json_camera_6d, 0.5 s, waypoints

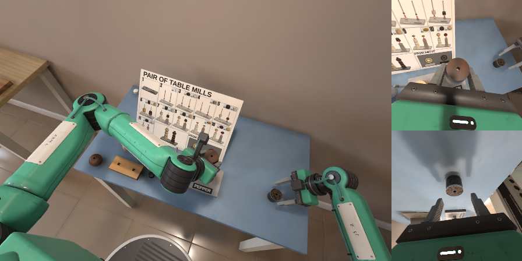R 314 232 741, -54 42 73, -8 84 -54, 66. L 51 95 662, 44 -4 90, 74 57 -34, 51. Base. Camera 806, 4 -54 -84
{"right": {"position": [0.314, 0.232, 0.741], "rotation": [0.839, 0.348, 0.419, -0.079, 0.839, -0.539], "gripper": 0.066}, "left": {"position": [0.051, 0.095, 0.662], "rotation": [0.500, -0.817, -0.287, 0.745, 0.575, -0.339], "gripper": 0.051}, "base": [0.000, 0.000, 0.000]}

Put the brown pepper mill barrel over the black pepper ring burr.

{"right": {"position": [0.314, 0.232, 0.741], "rotation": [0.839, 0.348, 0.418, -0.078, 0.838, -0.540], "gripper": 0.066}, "left": {"position": [0.045, 0.140, 0.731], "rotation": [0.500, -0.817, -0.286, 0.745, 0.575, -0.340], "gripper": 0.040}, "base": [0.000, 0.000, 0.000]}
